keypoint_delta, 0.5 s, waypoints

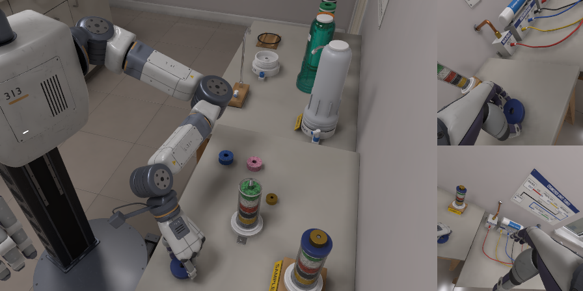R -274 384 254, 0 100 0, 81 0 -58, 96, tips 15 -12 123, 21 106 124, 4 106 125, -13 107 122, -28 104 102. L -81 776 420, 0 100 0, -67 0 74, 33, tips 15 -14 124, 15 -81 125, 6 -43 67, -10 -40 60, -21 -39 54. Base. Camera 800, 0 68 73, 100 -1 0

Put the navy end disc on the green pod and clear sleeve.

R500500500 L540414532510501488490501510t500485498i501516498m500500496r500499497l500499498
